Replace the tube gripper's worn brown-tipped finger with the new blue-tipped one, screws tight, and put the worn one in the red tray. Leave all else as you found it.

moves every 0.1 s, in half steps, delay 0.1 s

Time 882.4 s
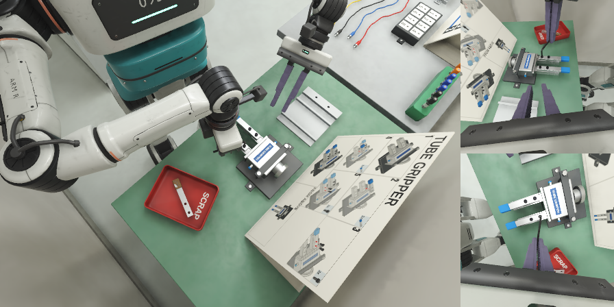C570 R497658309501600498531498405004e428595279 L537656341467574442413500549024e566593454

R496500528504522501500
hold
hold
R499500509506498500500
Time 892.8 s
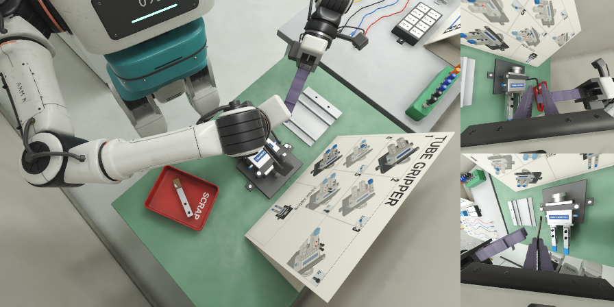C570 R523635321528582550422550462004e432599281 L533631318468557424473418450021e573592442

hold
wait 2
L493512485
L486522469
L488524466502500501500
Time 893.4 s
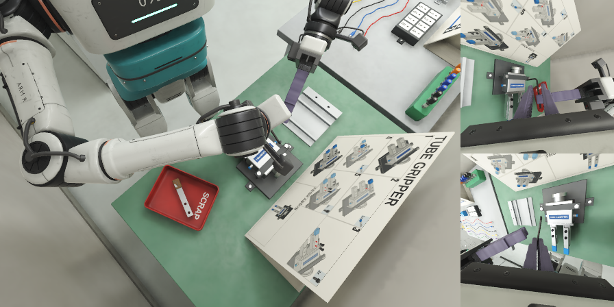C570 R523635321528582550422550462004e432599281 L532632317468557424472418450021e573592441

L492520473
R501500502 L492514481
L493512485
hold
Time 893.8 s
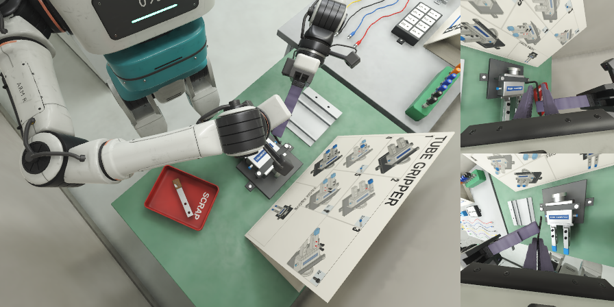C570 R523635321528582550422550462004e432599281 L530637311468558425473418449021e576593432

L499502498
hold
L500500500500500500479
hold
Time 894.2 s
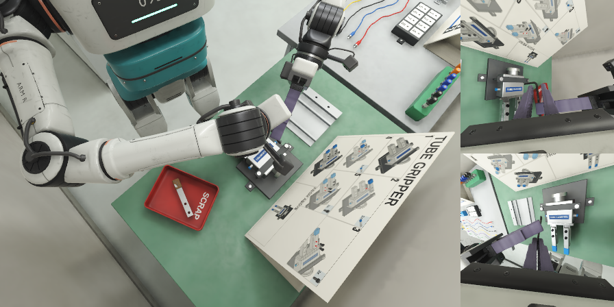C570 R523636321528582550422550462004e432599281 L529638310468558425473418449021e576593431

hold
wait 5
R500500500500500500516
hold
hold
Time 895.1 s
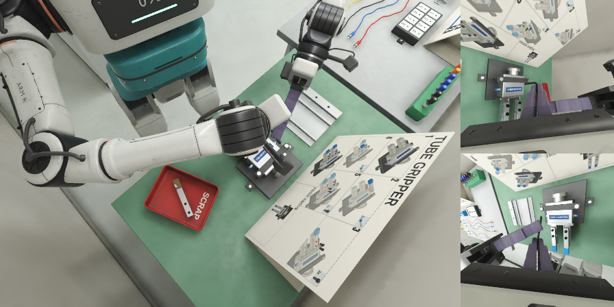C570 R523635321528582550422550462004e432599281 L529638310468558425473418449005e576593431

hold
hold
hold
R496490495
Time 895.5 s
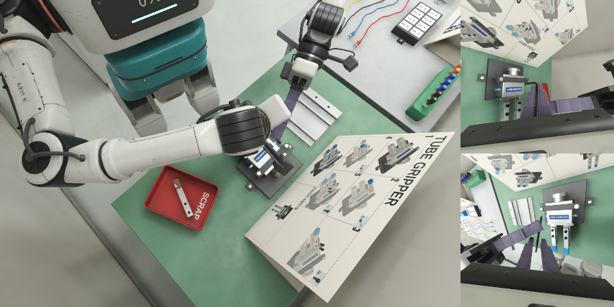C570 R523635321528582550422550462020e432599281 L529638310468558425473418449005e576593431

R491474484
R486462475 L512508507512492498500
R486458475 L533524519534478500500
R467466468494494495520 L546536528548468500500e505478469
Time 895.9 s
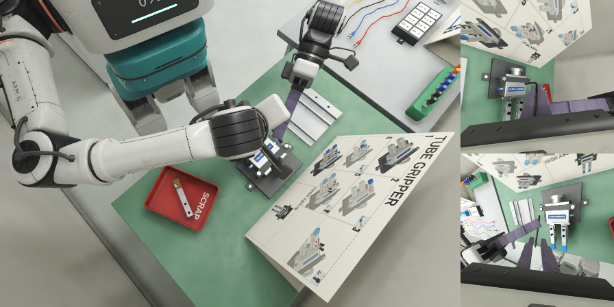C570 R521629317528582550422550462020e431597280 L531639311471563428475422442005e576593431

R433480458486486483500 L551538530550464499500
R408490451480480477500 L553536530549462496500
R401496449476476476500 L552534532548462494500
R403502450477474478500 L552534534547460490500
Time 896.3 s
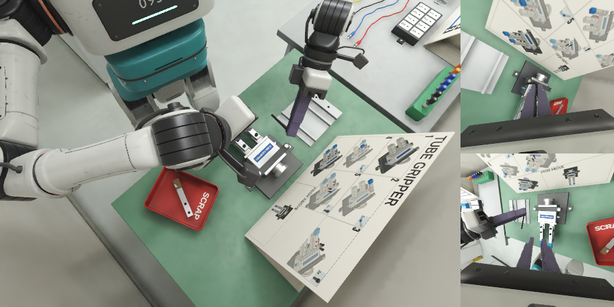C570 R506625307534584543434554448023e416596275 L542647317489586450495449414005e578589423

R403506450475476478500 L552532534546458488500
R403508448475476480500 L552532534543456485500
R403510450475474480500 L552530534540456481500
R403514450474474483500 L552530534540456479500
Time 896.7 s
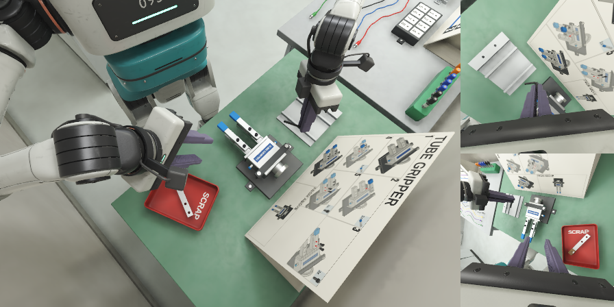C570 R484626296541585534454551427040e391599273 L554654325509598481522480404005e578585409

R403518450472476483500 L552528534537456476500
R405522450472476483500 L551526537535456472500e485490429
R405524450473476485500 L551524537533456471500
R406526451473476485500 L550524535532458467500
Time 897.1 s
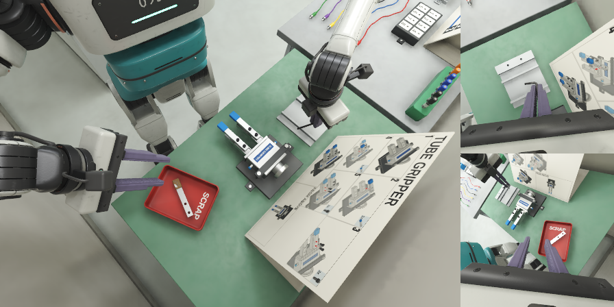C570 R463630285548585523476538411040e366602280 L566660333527595515551499414005e575583393

R406530451471476488500 L550524535531460463500
R408532451471478488500 L537528524522470470500
R408534453471478488500 L516542512510486486500
R408536453470478490500 L505544503
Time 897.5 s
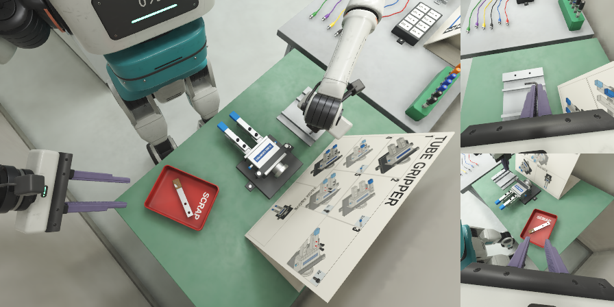C570 R442637274553583514495519402040e343599295 L575667339540582541572500430005e571586379

R410540452468478491500 L500534500
R430532463475484493500 L499522498
R465514481489492497500
R493504496 L500502500
